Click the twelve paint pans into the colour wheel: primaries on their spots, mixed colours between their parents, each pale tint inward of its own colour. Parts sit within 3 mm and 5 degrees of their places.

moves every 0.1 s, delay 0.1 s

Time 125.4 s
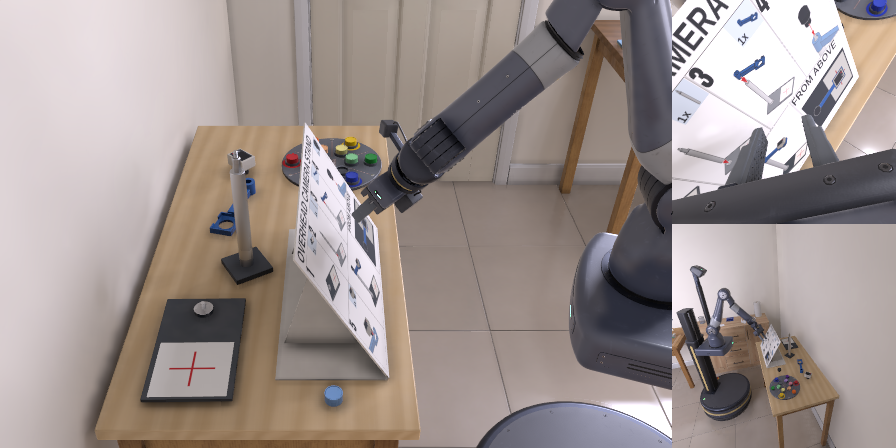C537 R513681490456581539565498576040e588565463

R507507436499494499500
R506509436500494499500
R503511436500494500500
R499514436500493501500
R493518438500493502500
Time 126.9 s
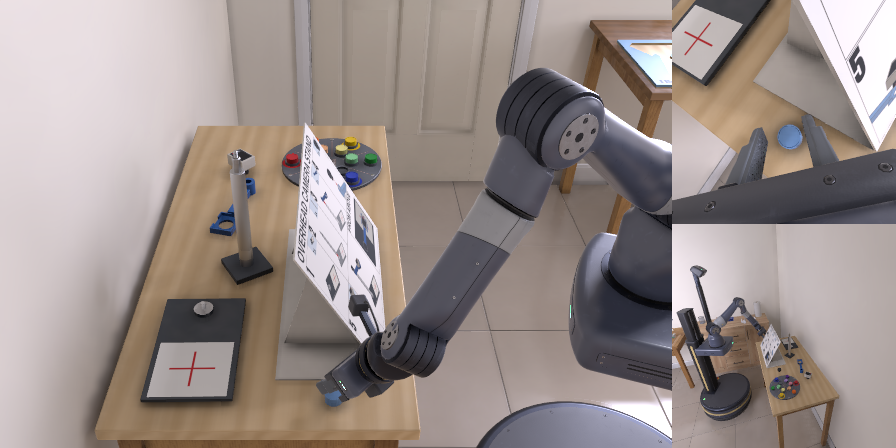C537 R497718429454578543568500574040e561598423

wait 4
R501499501
hold
hold
hold
R500509500500500500512
R499517500
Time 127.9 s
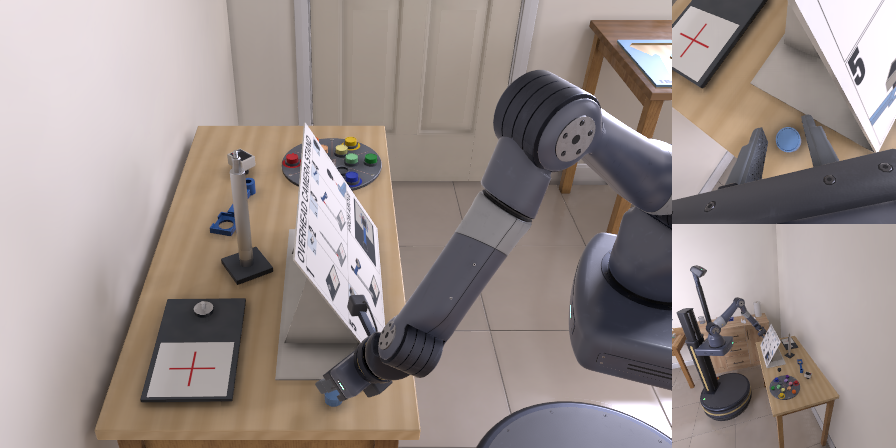C537 R497718430454578543568500573040e561598423

R500517500
R501511501
R501505501
hold
hold
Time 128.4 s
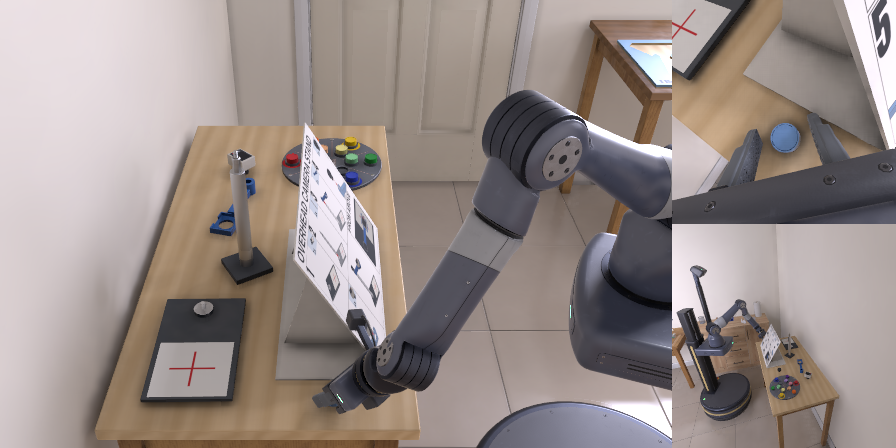C537 R497725430454578543568499573052e558604422

R501499500500500501460
R501499500500500501460
R501500501500500500460
R501500501500500500462
hold
hold
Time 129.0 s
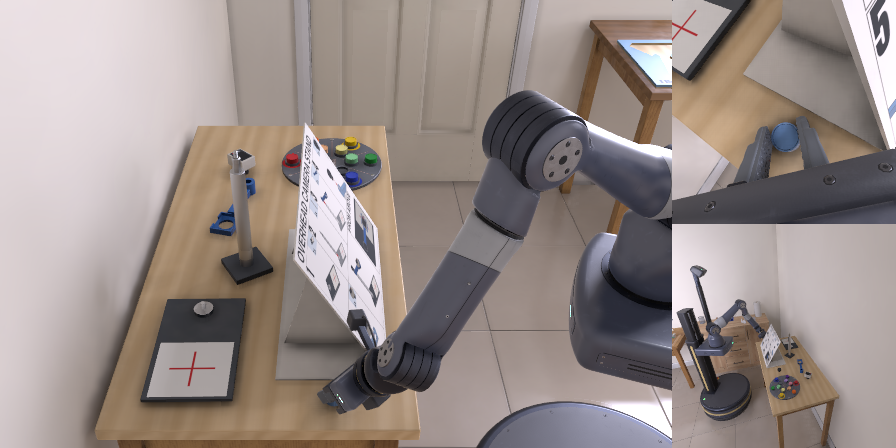C537 R497725430454577543568500573029e558604422

R500498501
R500492501
R502483499
R507473492499498500500
R514466486499496500500
R526461489500496501500
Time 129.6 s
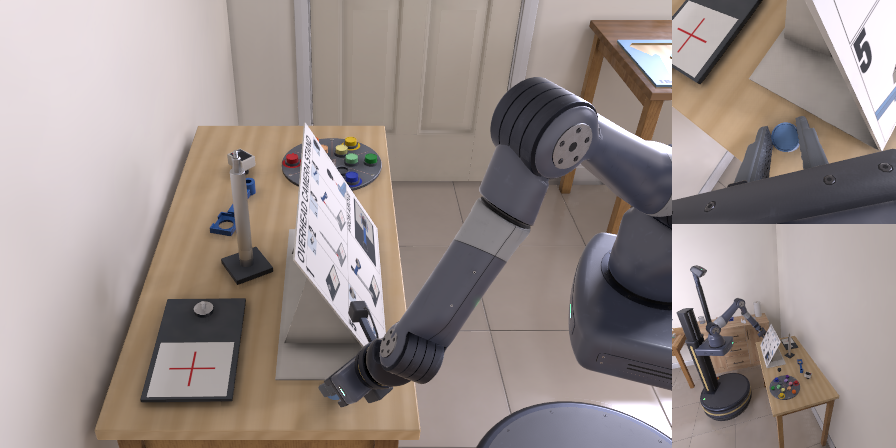C537 R498719428453578542567500574028e561598422

R536459497500497501500
R537463518500502500500
R534470540501506498500
R530477554501510498500
R526483558501512498500
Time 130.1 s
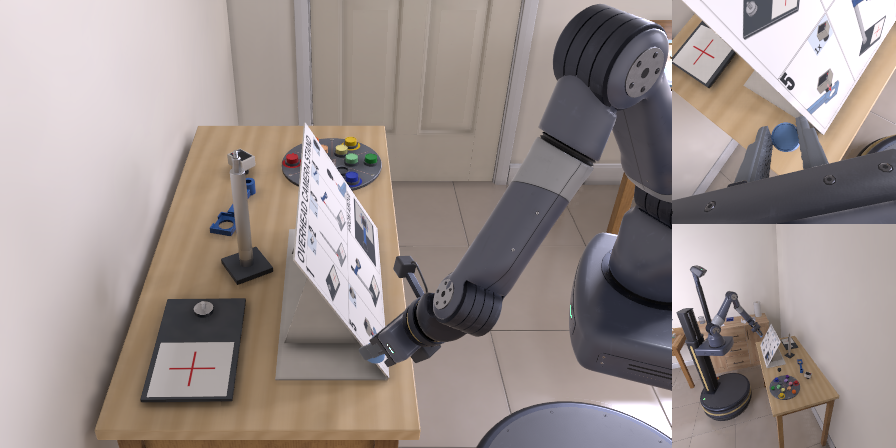C537 R515699433453578542567500574028e577578428

R521487561501513498500
R516489563500513498500
R508492565500513499500
R501495565500513500500
R495497564500512501500
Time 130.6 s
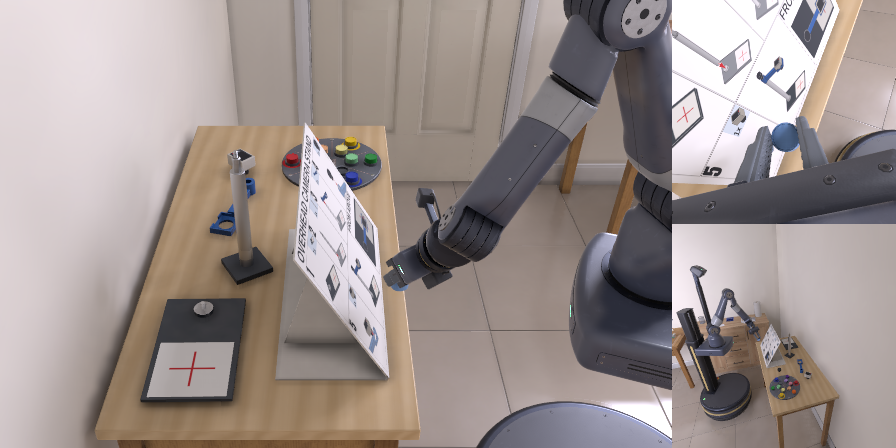C537 R525692466466579552582498557028e581570446

R491499563500511501500
R490501564500510501500
R491502564500508501500
R493502564500507501500
R496503565500507500500
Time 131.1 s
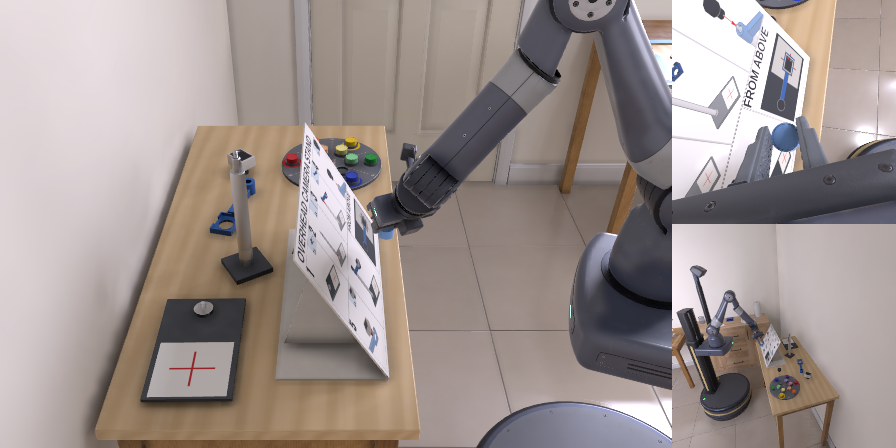C537 R521692501476579556592499540028e577572464

R499503564500506500500
R501504565500504500500
R500505564500504501500
R499506564500504501500
R497507564500503501500
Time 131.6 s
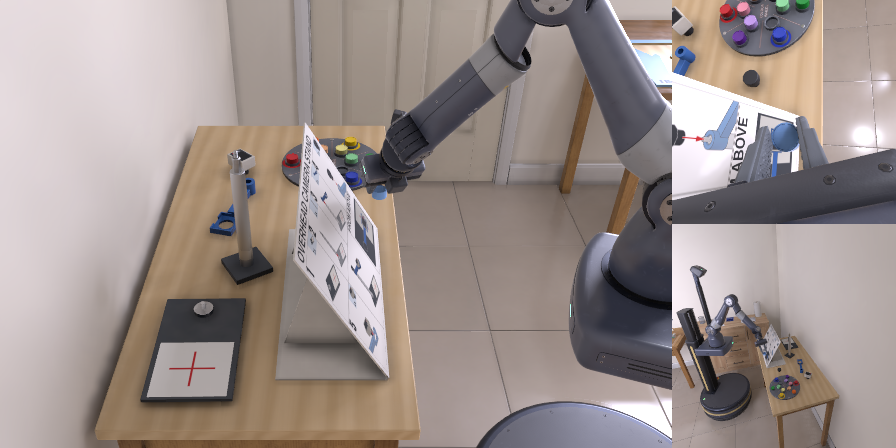C537 R521694536482580558595500530028e575577483

R494508562500502502500
R490511561501502502500
R486513560
R481517558502501501500
R478520554503500501500
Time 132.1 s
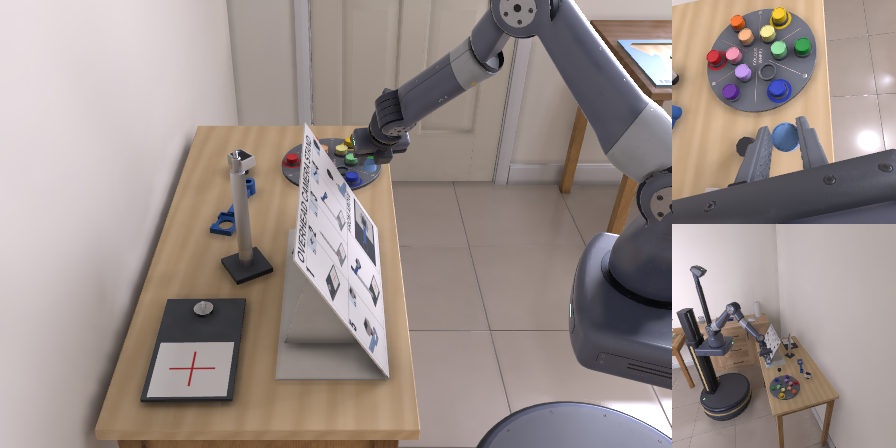C537 R517700570484580558597501525028e572590502

R479523546503499500500
R480524538502498500500
R484523527501498500500
R488520518
R493512508501499500500
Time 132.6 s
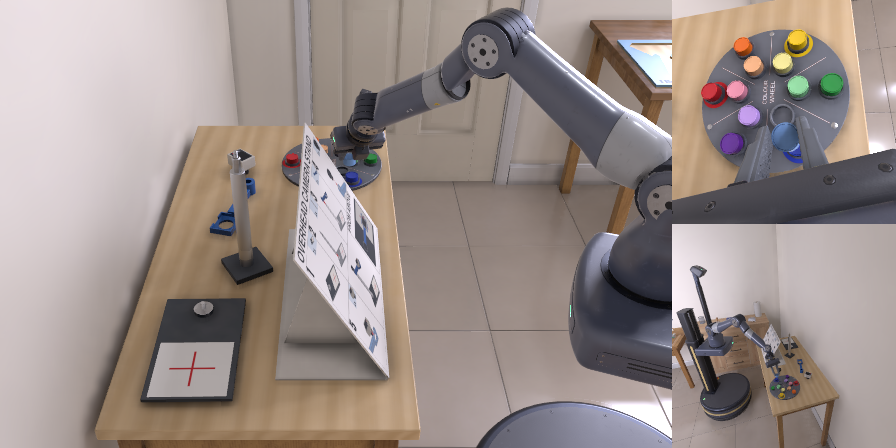C537 R507713594483578560596500526028e566613515

hold
R500499499
hold
hold
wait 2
R500500498
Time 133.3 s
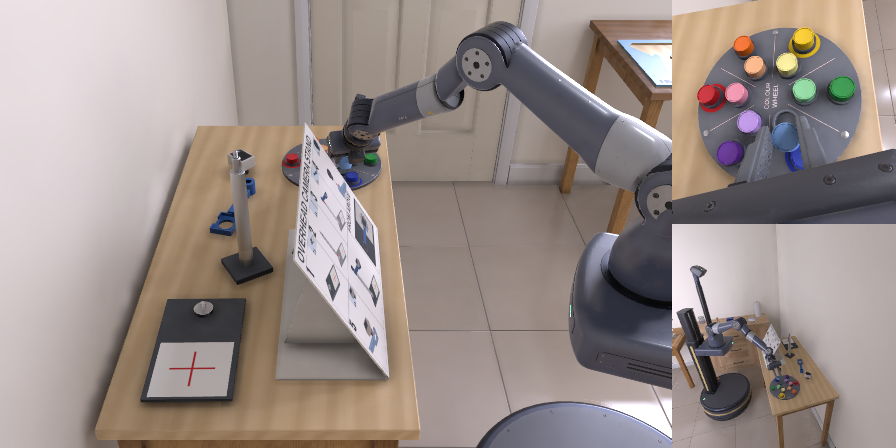C537 R505716596483578561596500527028e565617516

hold
hold
hold
R499502508
R496506515
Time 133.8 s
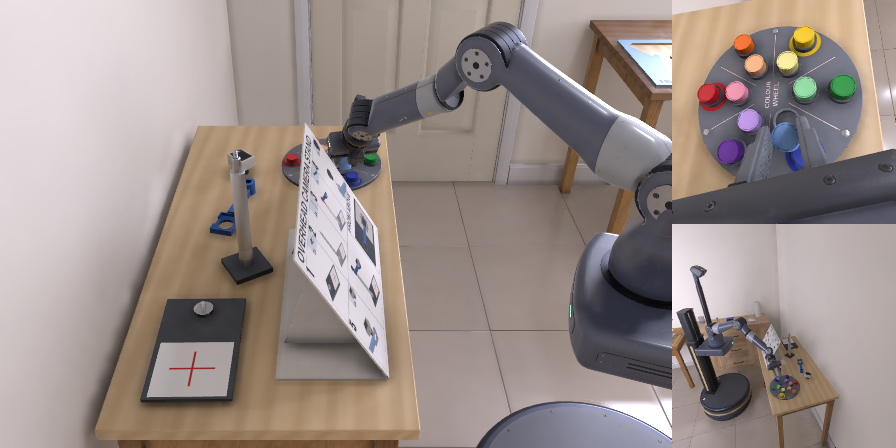C537 R505716596483578561596500527028e565617516

R496509515
R497509510
R499510505
R501511501
R501514500
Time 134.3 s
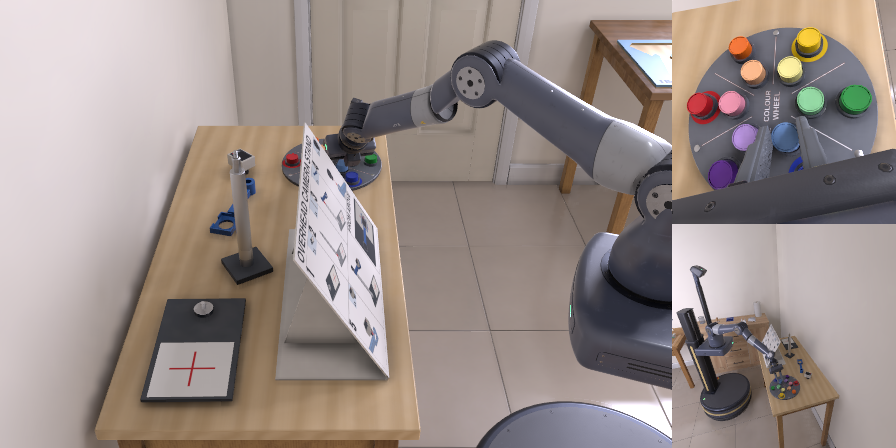C537 R503722602483578561596500527028e564627519

R501516500
R501516499
hold
R501508499
R501501499
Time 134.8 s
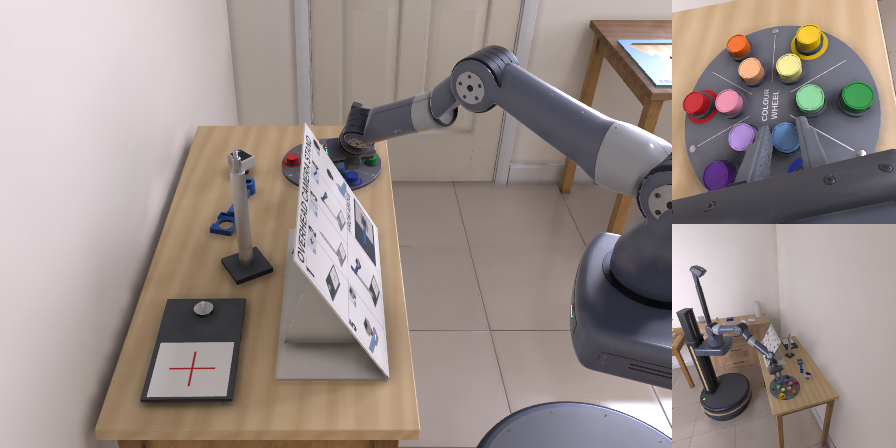C537 R503723602482576562596500527028e564629519

R501499499
hold
hold
R501494500
R501491500
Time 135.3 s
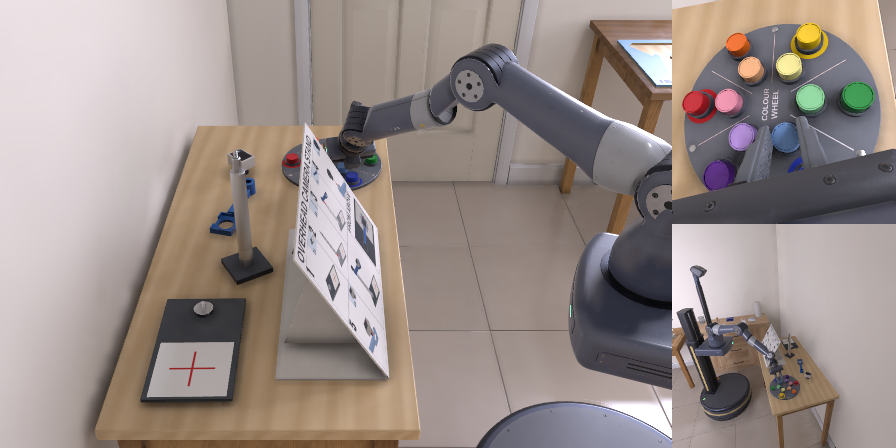C537 R503723602483578561596500527028e564628519

R501495500
R501503499
R500505500
R500503500
R501502499
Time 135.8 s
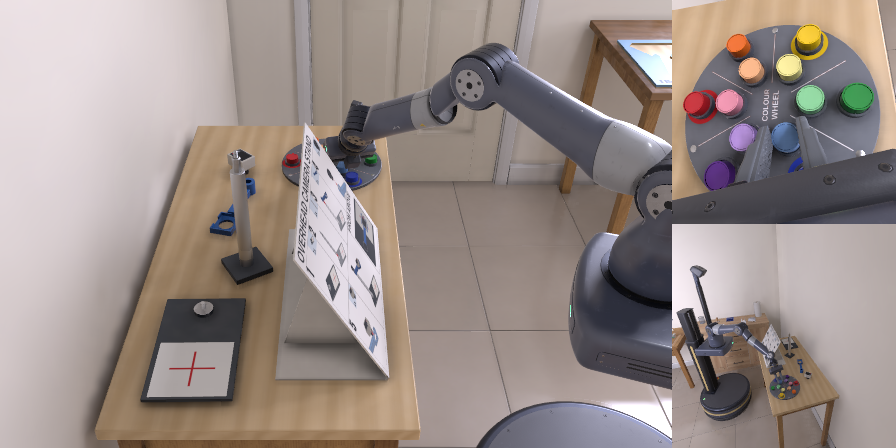C537 R503723602483578561596500527028e564628519

hold
hold
R501500499500500500512
hold
hold
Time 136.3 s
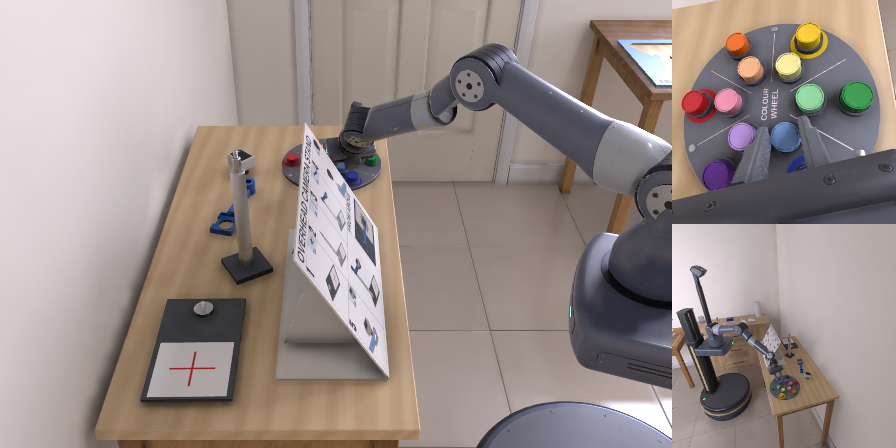C537 R503724602483577561596500527036e564628519

hold
R500494500
R501487500
R507486502500500497500
R518492506502500492500
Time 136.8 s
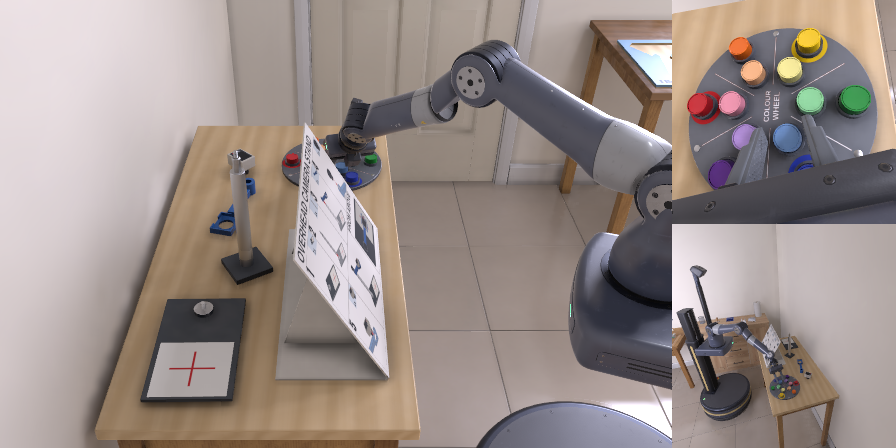C537 R503720602483578561596499527040e564626519

R520502506503500492500
R511510503501500496500
R503514501
R501516499
R501519500
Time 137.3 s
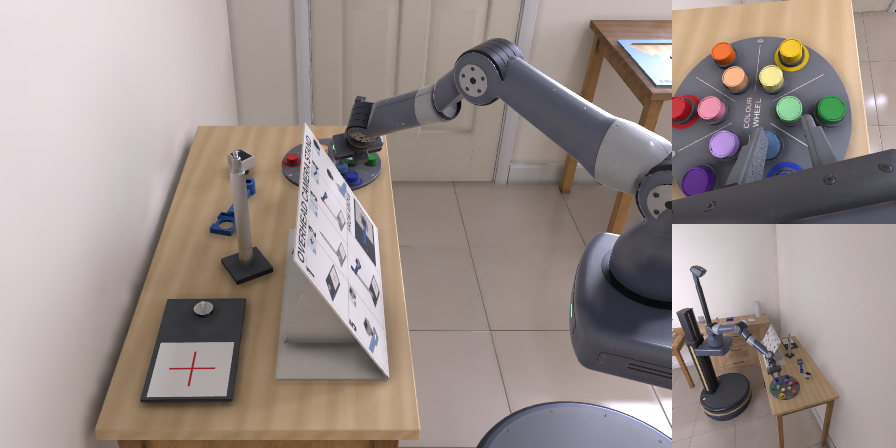C537 R509721604489577563596491528040e565626520

R502522499
R501514500
R501500500
R495493498498500499500
R483493494498500506500
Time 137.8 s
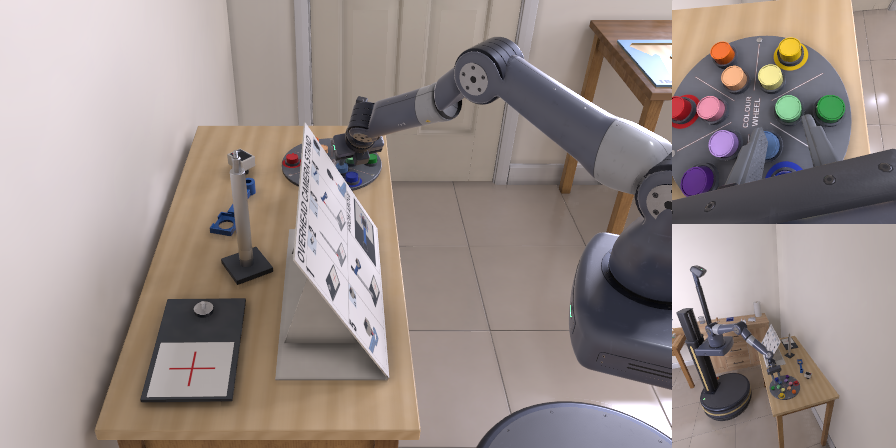C537 R509721604489577562596492528040e565625520

R482500493498500508500
R491509496
R499510499
hold
R501500500
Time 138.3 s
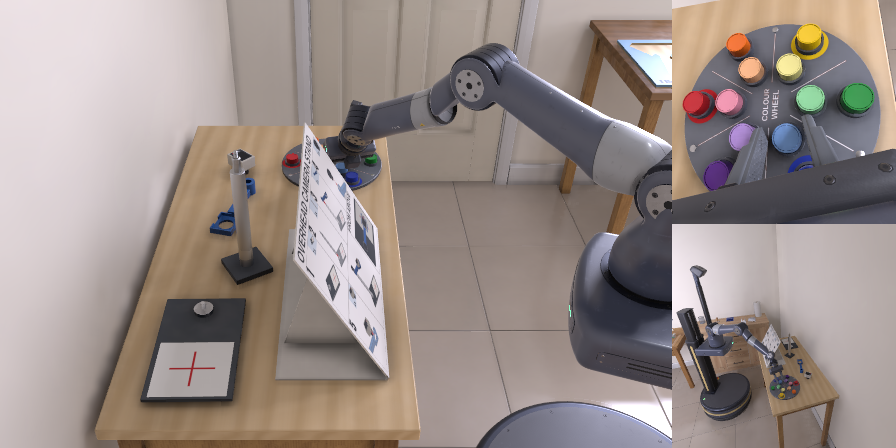C537 R503723602483578561596500528040e564628519

hold
hold
R501499499500500501460
hold
hold
hold
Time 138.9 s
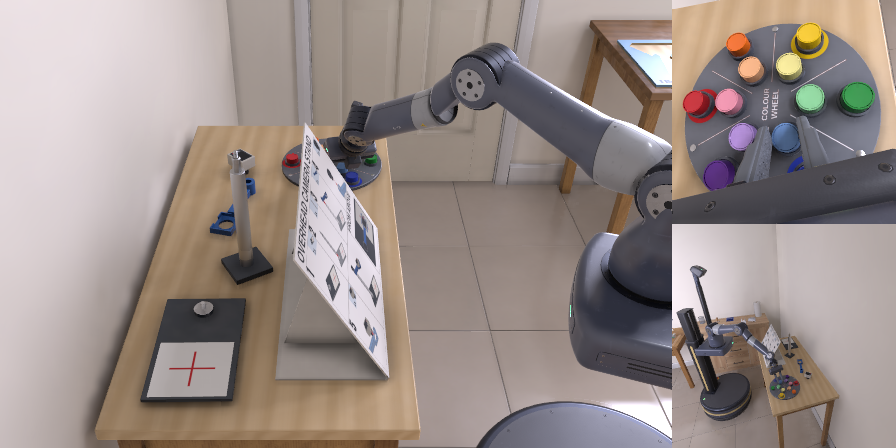C537 R503723602482578560596500528029e564628519

hold
hold
R501498500
R501497500
hold
hold
R501496500500501500512
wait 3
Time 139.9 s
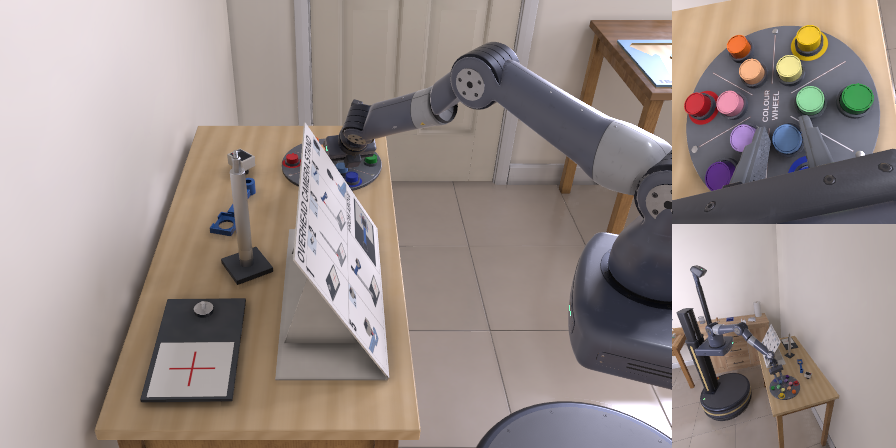C537 R503722602483578561596500527039e564627519

R500496499
R500488499
R501480497
R503474492
R505470487
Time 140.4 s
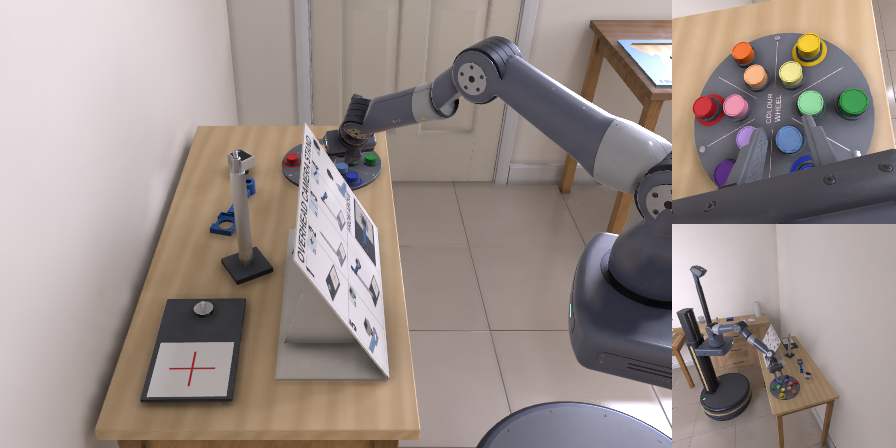C537 R503718602483578561596500527040e565624519

R506465483
R506465481
R505468482
R505475485500500499500
R504482489
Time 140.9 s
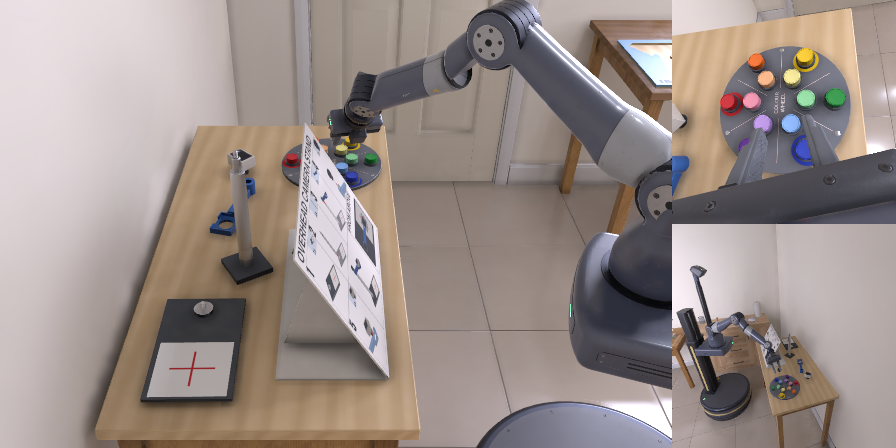C537 R506700593482578561596500527040e568605512

R503489493500500500500
hold
hold
hold
hold
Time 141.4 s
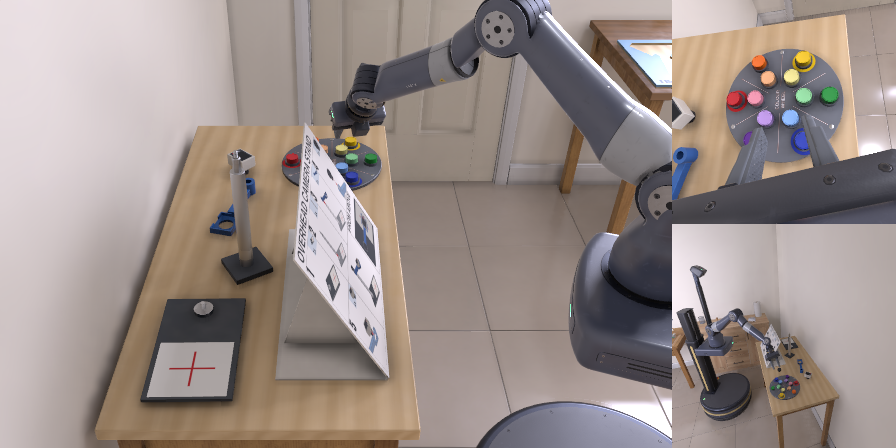C537 R507695590483578561596500527040e570600510

hold
hold
hold
hold
hold
